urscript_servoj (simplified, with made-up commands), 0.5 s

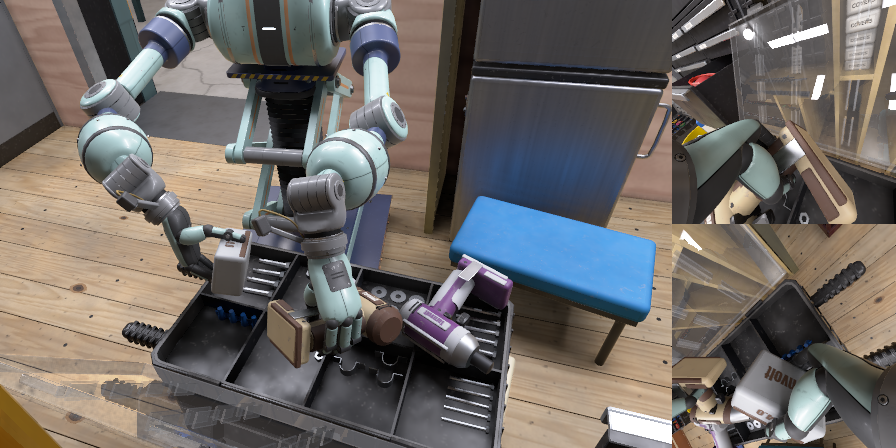R joints 75 14 -73 60 -81 60 -69, 664 84 690, -8 98 -20, 30 -17 -94, 68, tips 15 9 125, 21 92 127, 4 92 125, -13 92 121. L joints 69 13 -32 45 17 -78 56, 786 262 666, 6 -22 -97, -75 -65 10, 7, tips 19 -37 121, 20 -61 123, 5 -58 123, -12 -62 122. Torso joints 116. Camera 1189 404 1252, -74 -19 -65, -20 98 -6
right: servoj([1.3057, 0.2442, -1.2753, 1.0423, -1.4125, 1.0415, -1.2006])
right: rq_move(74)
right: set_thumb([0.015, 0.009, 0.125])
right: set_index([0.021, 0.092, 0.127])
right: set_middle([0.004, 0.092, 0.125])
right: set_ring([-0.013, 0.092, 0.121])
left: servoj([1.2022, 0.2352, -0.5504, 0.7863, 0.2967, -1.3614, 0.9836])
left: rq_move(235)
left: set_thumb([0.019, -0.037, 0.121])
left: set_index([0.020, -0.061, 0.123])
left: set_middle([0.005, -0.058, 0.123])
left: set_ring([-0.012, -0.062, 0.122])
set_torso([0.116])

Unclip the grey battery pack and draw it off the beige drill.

right: servoj([1.3201, 0.2526, -1.2740, 1.0576, -1.4113, 1.0494, -1.1858])
right: rq_move(114)
right: set_thumb([0.018, 0.054, 0.113])
right: set_index([0.021, 0.071, 0.127])
right: set_middle([0.004, 0.076, 0.123])
right: set_ring([-0.012, 0.085, 0.121])
left: servoj([1.2263, 0.2332, -0.5571, 0.7783, 0.3036, -1.3912, 0.9739])
left: rq_move(255)
left: set_thumb([0.021, -0.065, 0.107])
left: set_index([0.020, -0.042, 0.117])
left: set_middle([0.005, -0.051, 0.120])
left: set_ring([-0.011, -0.051, 0.117])
set_torso([0.105])
